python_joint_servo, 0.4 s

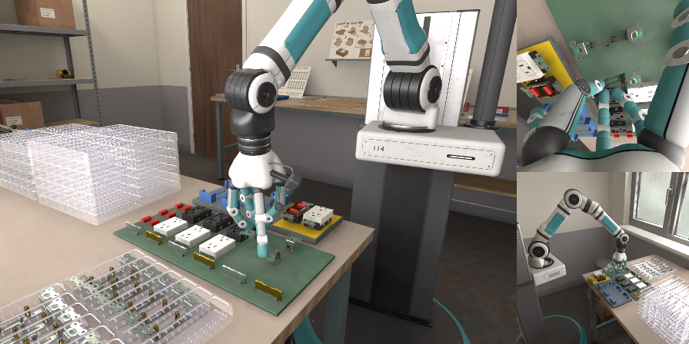R joints 24 33 103 -3 51 57, 521 -212 806, -12 1 -99, 19 -98 -3, 10, tips 0 -9 147, 111 -36 129, 13 18 147, -3 8 147, -111 -36 130. Torso joints 573. Base. Camera 1071 61 1103, -85 -43 -30, -45 89 0
arm.servo_j([0.413, 0.570, 1.791, -0.049, 0.898, 0.997])
arm.gripper.move(0.010)
arm.move_thumb(0.000, -0.009, 0.147)
arm.move_index(0.111, -0.036, 0.129)
arm.move_middle(0.013, 0.018, 0.147)
arm.move_ring(-0.003, 0.008, 0.147)
arm.move_little(-0.111, -0.036, 0.130)
torso.move(0.573)
base.move(0.000, 0.000, 0.000)

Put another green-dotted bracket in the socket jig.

arm.servo_j([0.571, 0.456, 1.922, -0.066, 0.874, 0.893])
arm.gripper.move(0.000)
arm.move_thumb(0.000, 0.001, 0.142)
arm.move_index(0.111, -0.037, 0.129)
arm.move_middle(0.012, 0.018, 0.146)
arm.move_ring(0.003, -0.005, 0.139)
arm.move_little(-0.112, -0.036, 0.129)
